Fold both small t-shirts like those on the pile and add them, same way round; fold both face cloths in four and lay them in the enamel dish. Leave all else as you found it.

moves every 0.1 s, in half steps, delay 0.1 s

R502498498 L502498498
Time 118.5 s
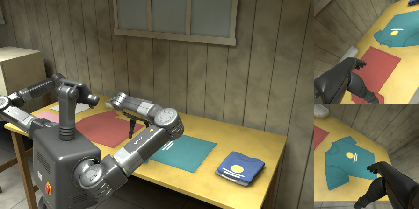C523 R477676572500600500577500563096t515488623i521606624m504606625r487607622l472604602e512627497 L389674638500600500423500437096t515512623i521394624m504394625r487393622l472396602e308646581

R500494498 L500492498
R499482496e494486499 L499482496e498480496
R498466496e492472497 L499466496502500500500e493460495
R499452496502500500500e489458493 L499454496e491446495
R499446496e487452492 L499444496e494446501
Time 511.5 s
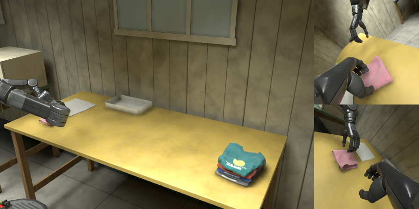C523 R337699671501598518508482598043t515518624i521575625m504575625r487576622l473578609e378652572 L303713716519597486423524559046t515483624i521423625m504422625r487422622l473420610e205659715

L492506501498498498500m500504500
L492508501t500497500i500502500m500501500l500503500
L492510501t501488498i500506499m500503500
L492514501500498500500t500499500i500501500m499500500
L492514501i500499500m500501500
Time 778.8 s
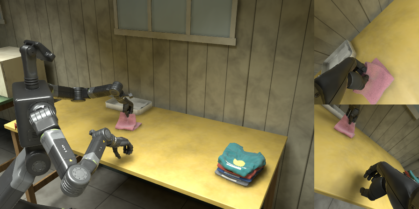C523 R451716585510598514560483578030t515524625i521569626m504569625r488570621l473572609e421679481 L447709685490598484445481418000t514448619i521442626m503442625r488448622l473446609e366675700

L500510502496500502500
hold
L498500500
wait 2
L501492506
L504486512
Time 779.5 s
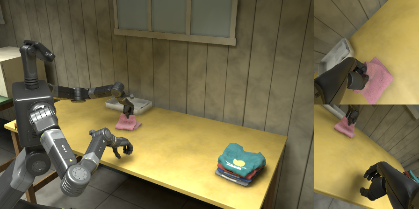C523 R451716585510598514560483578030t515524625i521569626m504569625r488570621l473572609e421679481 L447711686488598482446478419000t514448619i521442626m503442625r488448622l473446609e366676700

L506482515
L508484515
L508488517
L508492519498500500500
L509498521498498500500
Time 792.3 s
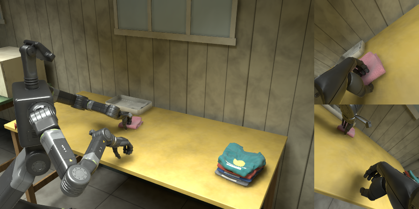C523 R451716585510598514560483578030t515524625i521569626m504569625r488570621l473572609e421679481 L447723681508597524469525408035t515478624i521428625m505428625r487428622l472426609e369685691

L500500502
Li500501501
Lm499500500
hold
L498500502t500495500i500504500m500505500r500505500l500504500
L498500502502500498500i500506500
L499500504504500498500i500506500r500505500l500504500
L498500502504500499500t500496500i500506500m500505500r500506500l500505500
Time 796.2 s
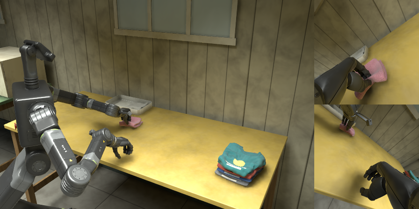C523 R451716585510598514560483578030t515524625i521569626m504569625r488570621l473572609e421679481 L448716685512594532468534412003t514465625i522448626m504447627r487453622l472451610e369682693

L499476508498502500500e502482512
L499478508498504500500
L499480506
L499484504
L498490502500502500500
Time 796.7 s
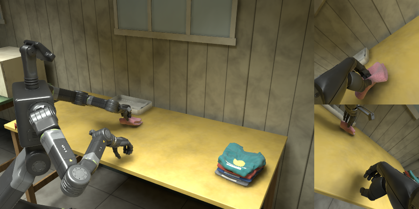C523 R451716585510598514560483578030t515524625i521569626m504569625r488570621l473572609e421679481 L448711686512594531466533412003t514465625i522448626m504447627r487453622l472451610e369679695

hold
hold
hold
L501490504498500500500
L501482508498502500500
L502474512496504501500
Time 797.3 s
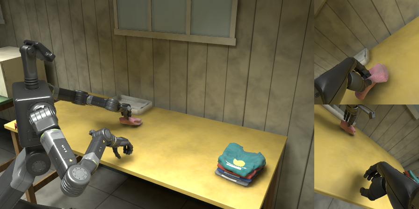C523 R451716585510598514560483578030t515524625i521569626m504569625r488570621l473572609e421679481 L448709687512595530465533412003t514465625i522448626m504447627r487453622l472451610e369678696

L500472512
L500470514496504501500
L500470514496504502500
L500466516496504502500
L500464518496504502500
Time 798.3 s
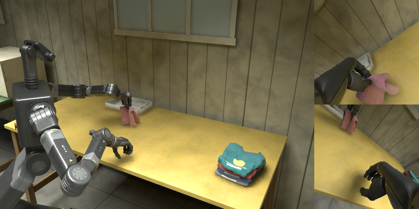C523 R451716585510598514560483578030t515524625i521569626m504569625r488570621l473572609e421679481 L448692696511597522457525413003t514465625i522448626m504448627r487453622l472451610e365669703

L488462530494504503500
L484468530494504503500
L482474533
L480478533498502500500
L478480531498502502500
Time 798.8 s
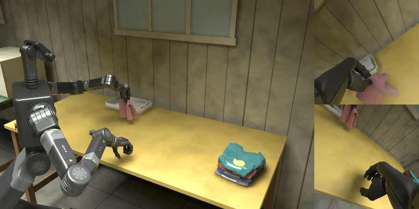C523 R451716585510598514560483578030t515524625i521569626m504569625r488570621l473572609e421679481 L444685704510598518454521414003t514465625i522448626m504448627r487453622l472451610e360665708

L474480534496502502500
L472482534
L470486534498502500500e462486519
L470488532
L470488530498502500500
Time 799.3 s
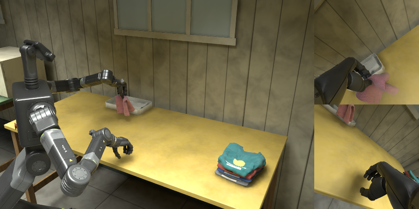C523 R451716585510598514560483578030t515524625i521569626m504569625r488570621l473572609e421679481 L438681712509598516452519414003t514465625i522448626m504448627r487453622l472451610e351662712

L469492528
L471494528
L473494526
L475496523500502502500
L478496519
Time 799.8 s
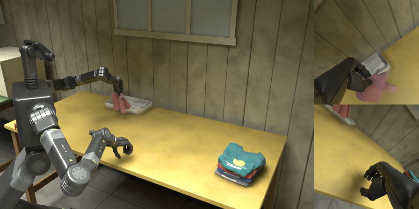C523 R451716585510598514560483578030t515524625i521569626m504569625r488570621l473572609e421679481 L431680719509598516451518414003t514465625i522448626m504448627r487453622l472451610e343661715

L485498512
hold
hold
hold
hold
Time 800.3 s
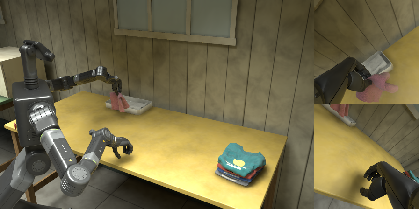C523 R451716585510598514560483578030t515524625i521569626m504569625r488570621l473572609e421679481 L429680721509598516451518415003t514465625i522448626m504448627r487453622l472451610e341661716

hold
L500496498
hold
hold
L500498498
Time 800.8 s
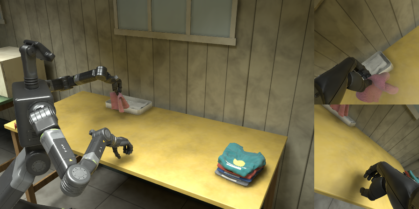C523 R451716585510598514560483578030t515524625i521569626m504569625r488570621l473572609e421679481 L429680720509598516451518415003t514465625i522448626m504448627r487453622l472451610e341661715

hold
hold
hold
hold
hold
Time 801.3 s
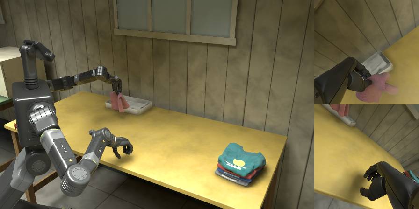C523 R451716585510598514560483578030t515524625i521569626m504569625r488570621l473572609e421679481 L429680720509598516451518415003t514465625i522448626m504448627r487453622l472451610e341661715

hold
hold
hold
hold
hold
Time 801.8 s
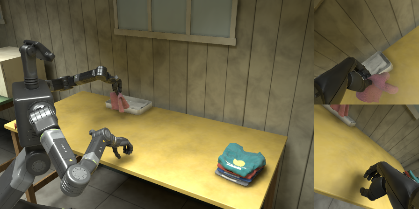C523 R451716585510598514560483578030t515524625i521569626m504569625r488570621l473572609e421679481 L429680720509598516451518415003t514465625i522448626m504448627r487453622l472451610e341661715

L493494509500500498500
L486492518
L479490525502502498500
L479490527
L480488529504502498500
L480488533504502498500
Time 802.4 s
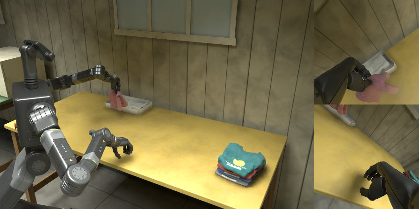C523 R451716585510598514560483578030t515524625i521569626m504569625r488570621l473572609e421679481 L426678726510598517451519415003t514465625i522448626m504448627r487453622l472451610e334659717

L478488535504502498500
L479488539504502498500
L481488541506502497500e466486504
L481490543508502497500e466484504
L483492542508502497500
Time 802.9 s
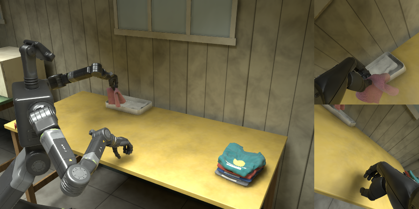C523 R451716585510598514560483578030t515524625i521569626m504569625r488570621l473572609e421679481 L421675736513597521450524417003t515465625i522448626m504448627r487453622l472451610e326656718

L484496544507502495500
L488496548507500495500
L488498550507500495500
L492498551507502495500
L495500553509502493500
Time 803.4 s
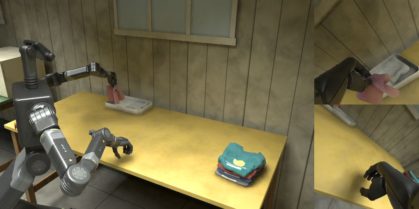C523 R450716585510598514560483578030t515524625i521569626m504569625r488570621l473572609e421679481 L417675748517595527450531419003t515465625i522448626m504448627r487453622l472451610e319655718

L497500555511502493500
L499500553511500495500
L503498552511500495500
L506500548509500493500
L512502545509502493500
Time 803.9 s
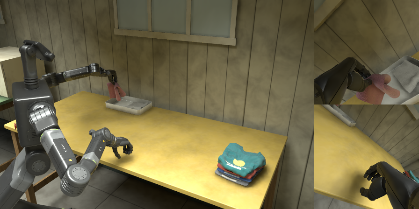C523 R450716586510598514560483578030t515524625i521569626m504569625r488570621l473572609e421679481 L417675762522591535451541423003t515465625i522447626m504447627r487453622l472451610e317656718

L516506544509500495500
L518510542509500495500
L517514540509500495500
L517516536509500493500
L516518532509500495500
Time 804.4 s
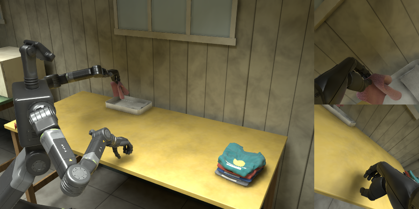C523 R450716586510598514560483578030t515524625i521569626m504569625r488570621l473572609e421679481 L422678774527587541453549427003t515464625i522447626m504447627r487453622l472451610e321659718

L513518526507500495500
L513520521505500495500
L510522517505500495500e510506499
L510524513
L505524511504500498500
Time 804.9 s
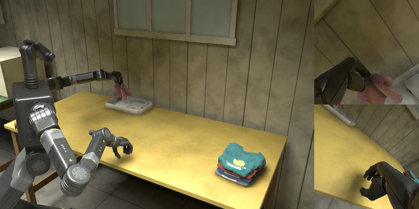C523 R450716586510598514560483578030t515524625i521569626m504569625r488570621l473572609e421679481 L425683780530584545455554429002t515464625i522447626m504447627r487453622l472451610e324661717

L505524507
L502514504
L502504498502500500500
hold
hold
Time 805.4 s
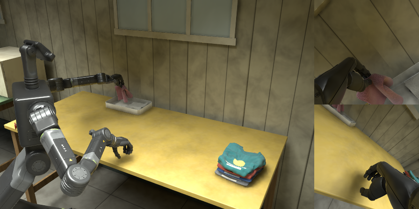C523 R451716586510598514560483578030t515524625i521569626m504569625r488570621l473572609e421679481 L426688782531583547455556430002t515464625i522447626m504447628r487453622l472451610e325663716

hold
hold
hold
hold
L500500502
L501504504
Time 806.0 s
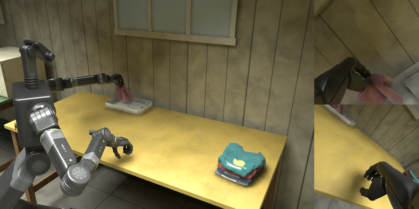C523 R450716586510598514560483578030t515524625i521569626m504569625r488570621l473572609e421679481 L426688782531583547455556430002t515464625i522447626m504447628r487453622l472451610e325664716

L501508504500502500500
L502510504
L503508506
L503506508502502500500
L503506510
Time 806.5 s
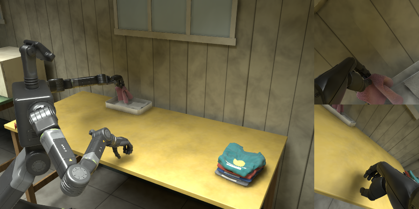C523 R450716586510598514560483578030t515524625i521569626m504569625r488570621l473572609e421679481 L427691784531583547454556431002t515464625i522447626m504447628r487453622l472451610e327664716

L505506509502502498500
L505504509502502498500
L505502509504502498500
L505502511
L507500511504500498500
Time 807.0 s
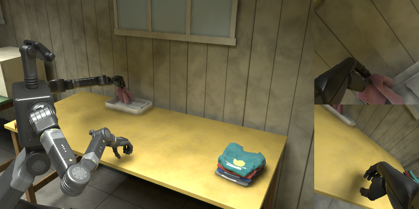C523 R451716586510598514560483578030t515524625i521569626m504569625r488570621l473572609e421679481 L428692787533581548454558433002t515464625i522447626m504447628r487453622l472451610e329666716

L507498511506500497500
L507500509506500497500
L505500509504500498500
L503498508504500498500
L502496504
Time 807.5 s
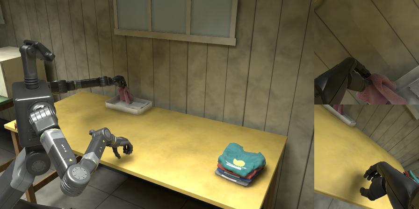C523 R451716586510598514560483578030t515524625i521569626m504569625r488570621l473572609e421679481 L430693790535579550455561435002t515464625i522447626m504447628r487453622l472451610e331667715

hold
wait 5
L498496498
hold
hold
hold
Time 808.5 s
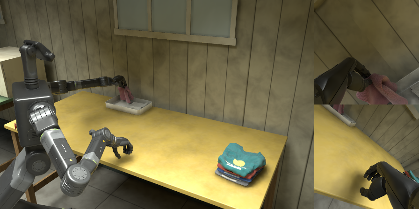C523 R451716586510598514560483578030t515524625i521569626m504569625r488570621l473572609e421679481 L430693790535579551455562435002t515464625i522447626m504447628r487453622l472451610e332667715

hold
L502498500504498498500
L504500503507496495500
L504504503509494493500
L502504504509494493500
L502506502507496495500
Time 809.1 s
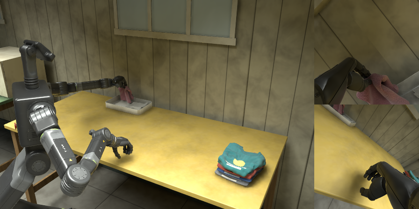C523 R451716586510598514560483578030t515524625i521569626m504569625r488570621l473572609e421679481 L431694792536574556460567437002t515464625i522447626m504447628r487453622l472451610e333671714

L500508500i496527486
L498510498500500500500
L497512494496502502500
L497512490495502505500
L495510489493500505500
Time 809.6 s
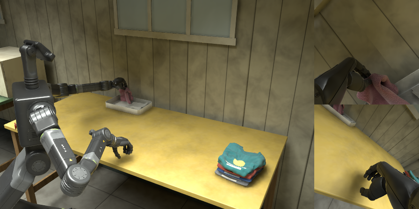C523 R451716586510598514560483578030t515524625i521569626m504569625r488570621l473572609e421679481 L431697791536575556460566437002t515464625i522447626m504447628r487453622l472451610e333672713

L490506485493500505500
L490504483493500505500
L490506481493500505500
L489506479491500505500
L487506479491500505500
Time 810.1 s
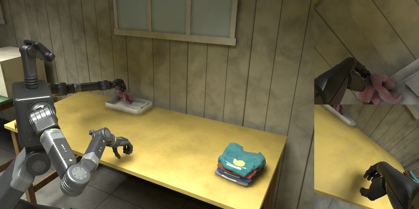C523 R451716586510598514560483578030t515524625i521569626m504569625r488570621l473572609e421679481 L428699787532580550457560432002t515464625i522447626m504447628r487453622l472451610e330671714

L489506479493500505500
L491508479493502505500
L492506481493502505500
L490506481495500505500
L492508481495500505500
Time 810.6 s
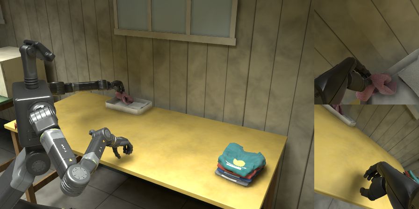C523 R450716586510598514560483578030t515524625i521569626m504569625r488570621l473572609e421679481 L426702782529585545454553429002t515464625i522447626m504447628r487453622l472451610e326669715

L492510483
L490510483496500502500e488494504
L490510485496500502500e488496502
L492508485e490496501
L494510487498500502500
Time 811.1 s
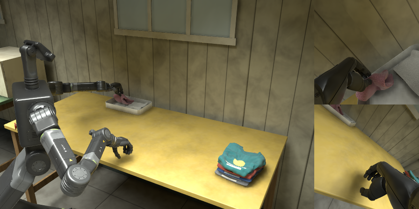C523 R450716586510598514560483578030t515524625i521569626m504569625r488570621l473572609e421679481 L423705778527586542453550427002t515464625i522447626m504447628r487453622l472451610e324669715

L494510487498500502500
L495508489
L495506491498500500500
L495504495
hold
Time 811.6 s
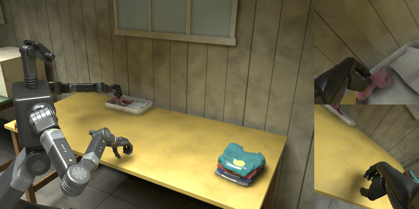C523 R450716586510598514560483578030t515524625i521569626m504569625r488570621l473572609e421679481 L422708775527587541453549427002t515464625i522447626m504447628r487453622l472451610e322669715

L500498498
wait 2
L502498498502500500500
L500502498504500498500
L499504496504500498500
L499506496506500497500
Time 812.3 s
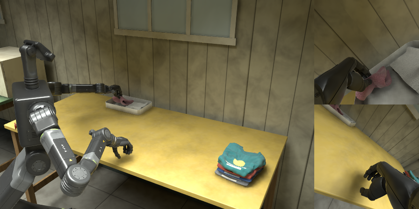C523 R450716586510598514560483578030t515524625i521569626m504569625r488570621l473572609e421679481 L422708775528586543453551428002t515464625i522447626m504447628r487453622l472451610e322670714

L499508496506500497500
L498510498506500497500
L498510500504500498500
L498512498502500498500
L500512498
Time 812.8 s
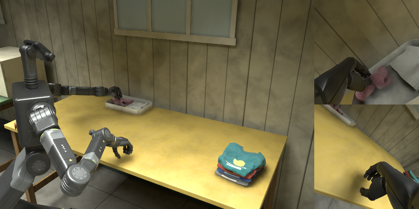C523 R450716586510598514560483578030t515524625i521569626m504569625r488570621l473572609e421679481 L422711775530584546455554430002t515464625i522447626m504447628r487453622l472451610e321672713

L500512498
L500512498
L499512496
L499512496
L500510498
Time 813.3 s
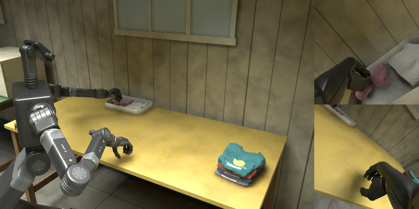C523 R450716586510598514560483578030t515524625i521569626m504569625r488570621l473572609e421679481 L422715775530584546455555430002t515464625i522447626m504447628r487453622l472451610e322674713

hold
hold
hold
L498500498
L500502498
L500504500498498502500
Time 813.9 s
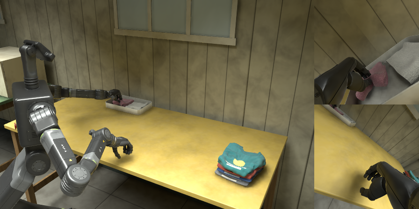C523 R450716585510598514560483578030t515524625i521569626m504569625r488570621l473572609e421679481 L422716775530584546455555430002t515464625i522447626m504447628r487453622l472451610e322674713

L500506500496498502500
L500506500
L502506500498498500500
L502506500498498502500
L502504502496498502500
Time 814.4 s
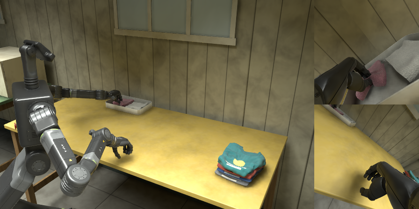C523 R450716585510598514560483578030t515524625i521569626m504569625r488570621l473572609e421679481 L422718775528585544455552428002t515464625i522447626m504447628r487453622l472451610e323675712

L502504504
L505504505498496500500
L505504505
L505502507498496500500
L503502506
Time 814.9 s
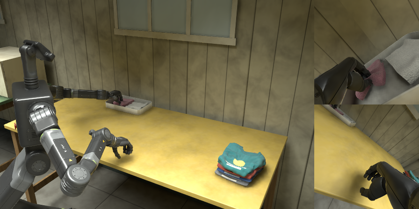C523 R450716585510598514560483578030t515524625i521569626m504569625r488570621l473572609e421679481 L423719776526586543457551425002t515464625i522447626m504447627r487453622l472451610e325676712

L503502506500498502500
L502502504
hold
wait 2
L500500502
L502500504500498500500
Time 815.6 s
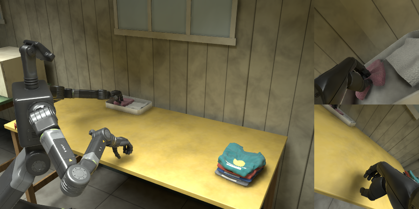C523 R450716585510598514560483578030t515524625i521569626m504569625r488570621l473572609e421679481 L423719777525586544457551425002t515464625i522447626m504447627r487453622l472451610e327676712

L503500506
L505500505
L503498506
L503500506500498500500
L503500506
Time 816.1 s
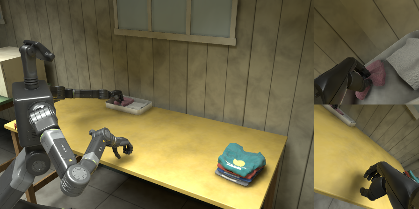C523 R450716585510598514560483578030t515524625i521569626m504569625r488570621l473572609e421679481 L424719778525586544458551425002t515464625i522447626m504447627r487453622l472451610e328676712

L504500503
L502498502
hold
hold
L498500498498500500500
L497498494496500501500
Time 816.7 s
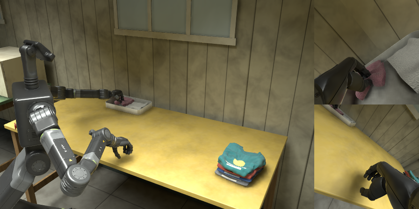C523 R450716585510598514560483578030t515524625i521569626m504569625r488570621l473572609e421679481 L424719779524586544458551424002t515464625i522447626m504447627r487453622l472451610e329676712

L495498491496502502500
L494498487496502502500
L492498487494502503500
L492496487494500503500
L494496485495500505500
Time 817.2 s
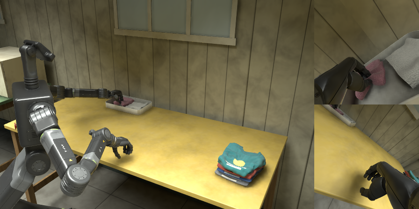C523 R450716585510598514560483578030t515524625i521569626m504569625r488570621l473572609e421679481 L423719776524588541457547423002t515464625i522447626m504447627r487453622l472451610e326675712

L494498485493502505500
L494498485492502503500
L492498487492500503500
L492498487493500505500
L495496489493500505500e497486506
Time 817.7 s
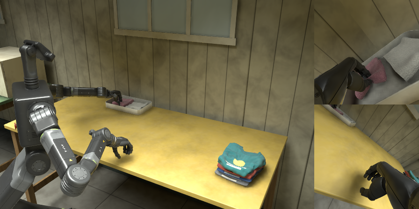C523 R450716586510598514560483578030t515524625i521569626m504569625r488570621l473572609e421679481 L421719773521591535455541421002t515465625i522447626m504447627r487453622l472451610e324673713

L495498489493500505500
L496498488493500505500
L497500490492500503500
L497500494494500503500
L498498496
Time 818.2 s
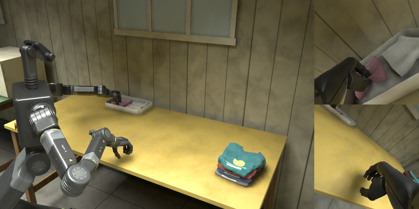C523 R450716585510598514560483578030t515524625i521569626m504569625r488570621l473572609e421679481 L420719770517594529453534418002t515465625i522447626m504447627r487453622l472451610e324671714

hold
hold
hold
hold
hold
L500500500
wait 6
L500498498498500500500t506457476i496526487m501517491
Lt504469485i497516492m500509494r500494500l499495500
